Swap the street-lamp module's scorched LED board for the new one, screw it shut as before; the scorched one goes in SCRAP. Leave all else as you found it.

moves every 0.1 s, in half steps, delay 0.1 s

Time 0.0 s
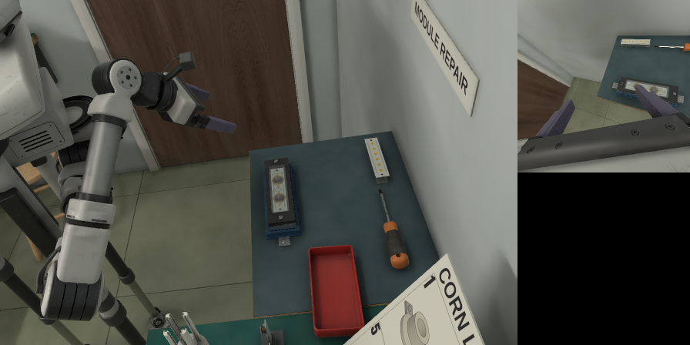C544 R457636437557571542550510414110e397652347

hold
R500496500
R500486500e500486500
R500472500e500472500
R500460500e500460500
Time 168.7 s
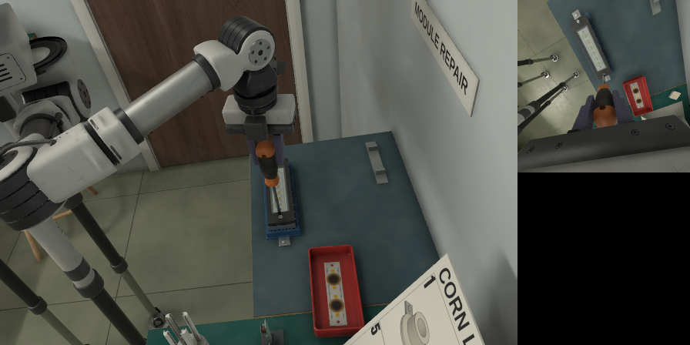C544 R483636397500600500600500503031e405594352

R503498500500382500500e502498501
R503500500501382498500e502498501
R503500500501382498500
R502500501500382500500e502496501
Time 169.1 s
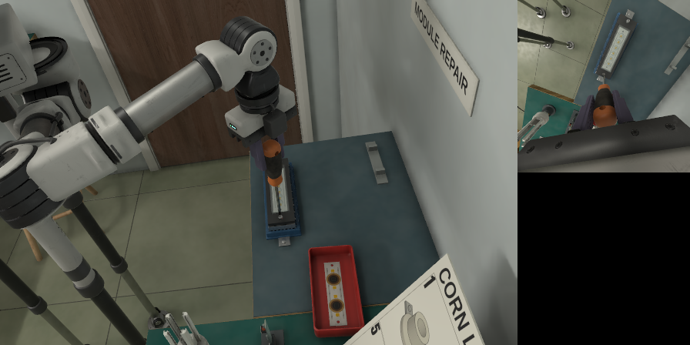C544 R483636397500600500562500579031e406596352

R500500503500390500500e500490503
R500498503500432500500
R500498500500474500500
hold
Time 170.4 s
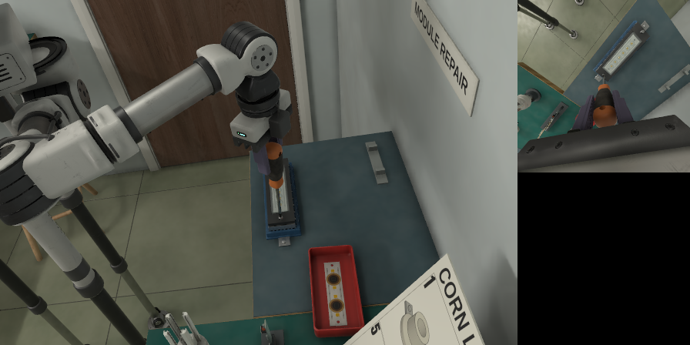C544 R483638397500600500564500577031e405592352

R497504500499618502500
R497504500497618500500e493488502
R497504500499618502500
R497504500500618500500e498502499
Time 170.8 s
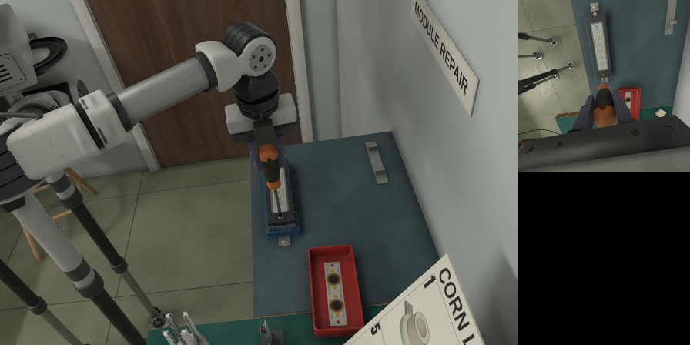C544 R483638397500600500600500502031e403585354

R497504500500620500500e498500499
R499504502499620502500e502508497
R500504503499618502500e503502500
R500504503499618502500e502498501
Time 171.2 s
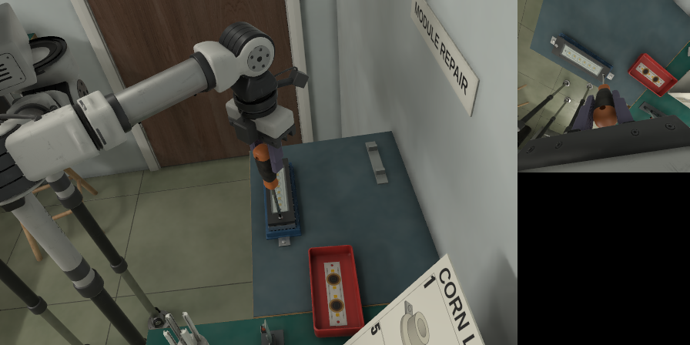C544 R482638397500600500557500418031e403586354

R500504503500618500500e500500500
R500504503500618500500e499494502
R502504501500618500500e502500501
R502504501500620500500e502500501
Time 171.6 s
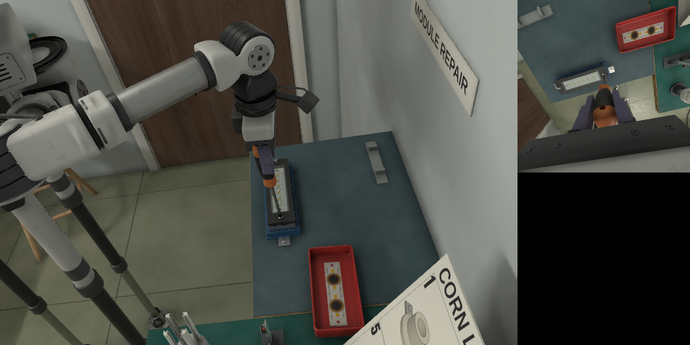C544 R482638397500600500475500403031e402585354

R502504501499620502500e504510498
R502504501499618502500
R503504500499618502500e503502500
R503504500500618500500e503502500
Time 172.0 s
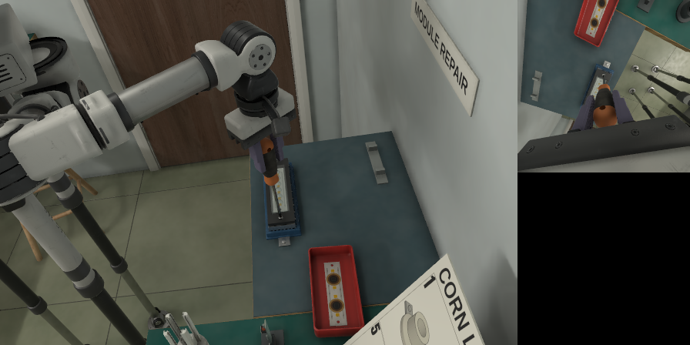C544 R483638398500600500410500457031e403585354

R503502500499610502500e505512497
R503494500500570500500e505514497
R500486500500520500500
R499486502500458500500
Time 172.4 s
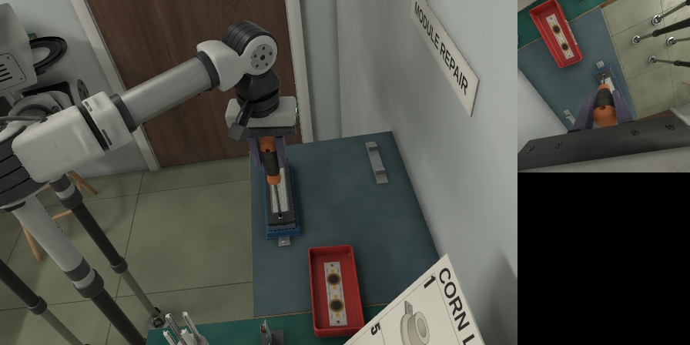C544 R483638398500600500401500517031e404586354

R499494502500408500500e504516495
R500500500500386500500
R498500499501384498500
R497498500501384498500
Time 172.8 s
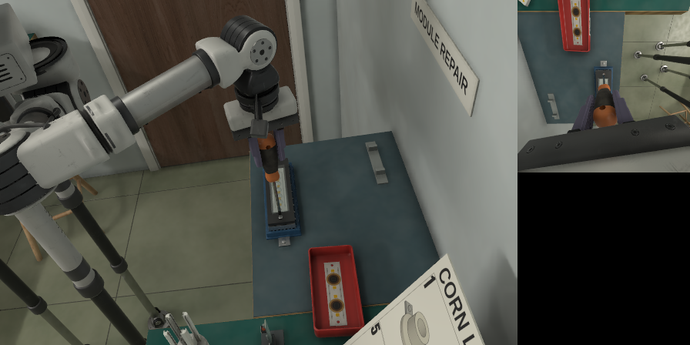C544 R483636398500600500411500454031e405592353

R497500500500384500500
R498500499500382500500e498502499
R500500497500382500500
R498498496501382498500e496500499
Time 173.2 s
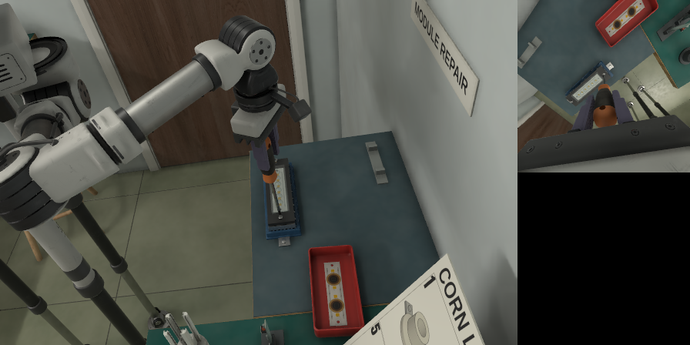C544 R483636397500600500477500403031e406595352

R498500499501382498500e496498499
R500500497500384500500e498500499
R501500498500384500500e499492502
R501500498500382500500
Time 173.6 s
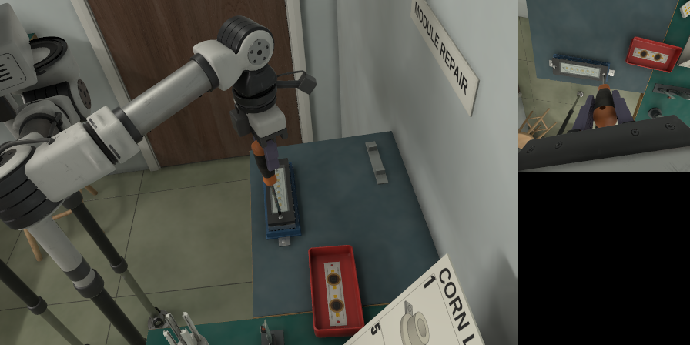C544 R482636397500600500559500419031e405594352

R501500498500382500500e500498500
R501500498502382501500e500498500
R501500498502384501500
R503500500501382498500e499496502
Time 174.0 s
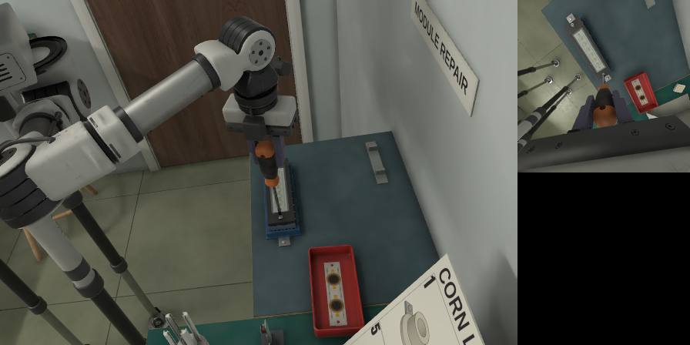C544 R483636397500600500598500482031e405594352

R503500500501382498500
R502498501500382500500e502496501
R502500501500384500500e502494501
R502500501500384500500
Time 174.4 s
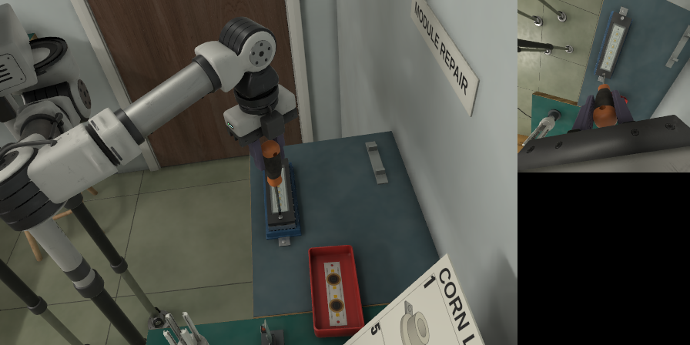C544 R483636397500600500577500564031e406595352

R502500501500390500500e500492503
R502500501500430500500
R500498500500474500500e496488502
hold
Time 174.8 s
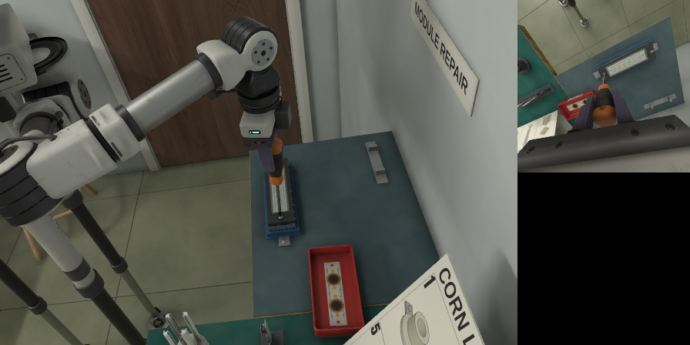C544 R483636397500600500515500599031e406593352

hold
R500510500500500500500
R500518500500508500500
R500514500500548500500
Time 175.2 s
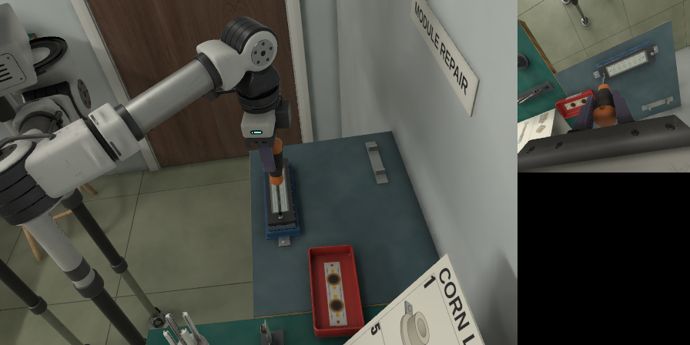C544 R484637397500600500514500599031e405593352

R498506499500592500500
R498504499500614500500e487462507
R498504499500620500500
R498504499499620502500
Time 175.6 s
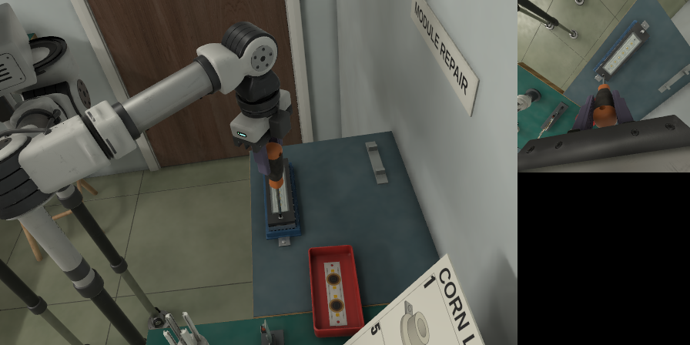C544 R483638397500600500572500569031e403587354

R497504500499620502500e495488503
R497504500499620502500e497500500
R497504500500620500500e500510497
R499504502500620500500e498502499
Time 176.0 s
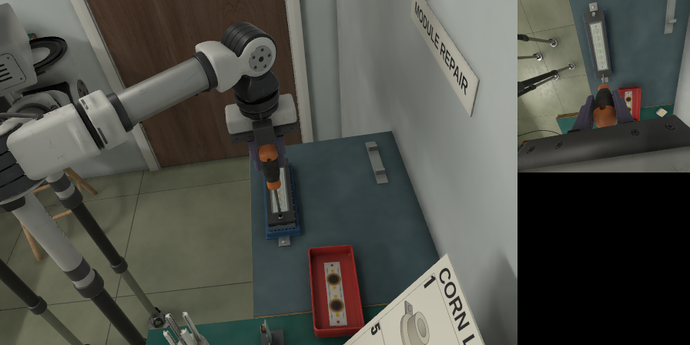C544 R483638397500600500599500489031e402585354

R498504503499620502500e502508497
R498504503499620502500
R499504502500620500500e501506498
R499504502500620500500
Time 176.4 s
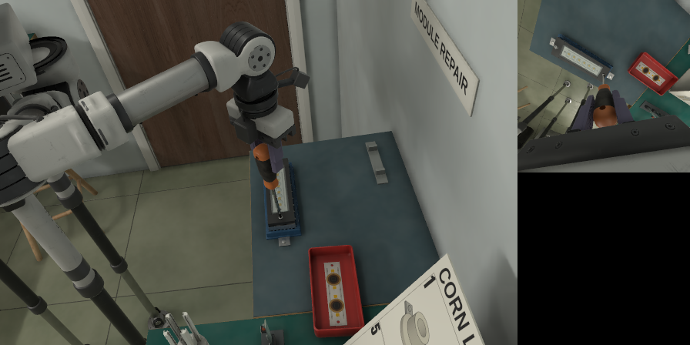C544 R482638397500600500555500416031e402585354

R500504503500620500500e504508498
R500504503500620500500e503502500
R503504502499620502500e506506499
R503504502500620500500e503500502
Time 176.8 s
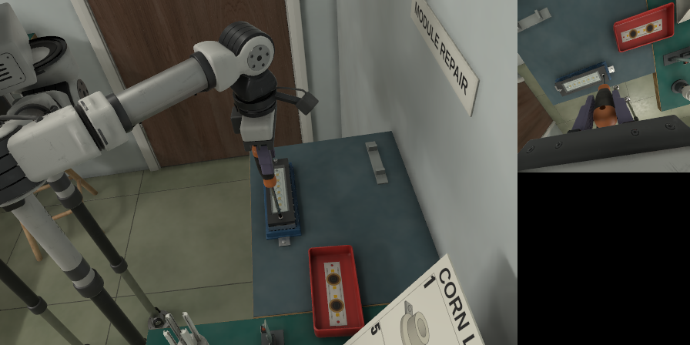C544 R482638398500600500471500404031e403585354

R503504502500620500500e503506500
R502504501500620500500e501504498
R503504500500612500500
R503504500500570500500
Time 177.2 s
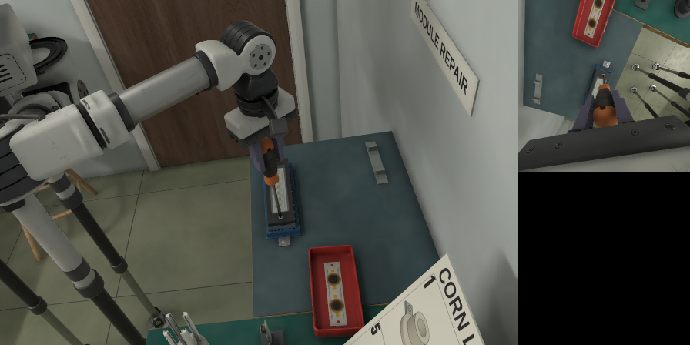C544 R483638398500600500413500452031e403585354

R502504501500526500500
hold
R500504500
R500500500500496500500
